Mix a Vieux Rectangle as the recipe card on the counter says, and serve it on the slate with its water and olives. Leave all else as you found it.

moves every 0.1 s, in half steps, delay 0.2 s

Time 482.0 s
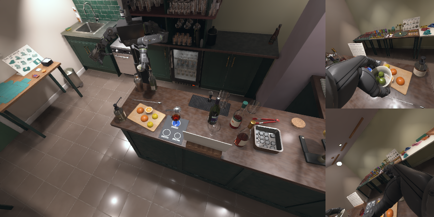C551 R362674531585510448448500415080t513477596i517601597m503602598r489602595l477596579e292716613 L435688505462591485461499592046t513490604i520431605m505431605r491464547l482465543e483671595

B502479515
B503473520
B504467524
B505461527
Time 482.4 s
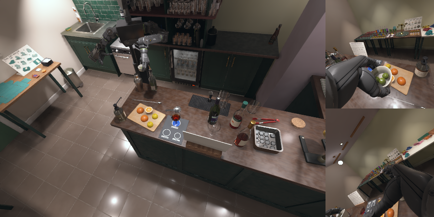C551 R362674529587510451451500413080t513477596i517601597m503602598r489602595l477596579e287716608 L436688506462591483458499591046t513490604i520431605m505431605r491464547l482465543e478671597

B506456531
B507451535
B508447539
B508444541
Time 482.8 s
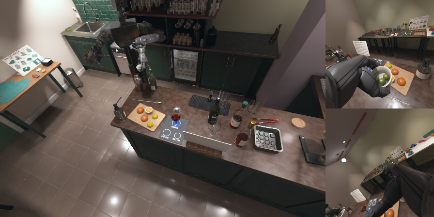C551 R357674523590510459458500409080t513477596i517601597m503602598r489602595l477596579e276716594 L433688506464591480450499587046t513490604i520431605m505431605r491464547l482465543e467671601

B509441543
B509438544
B510436546
B510435547
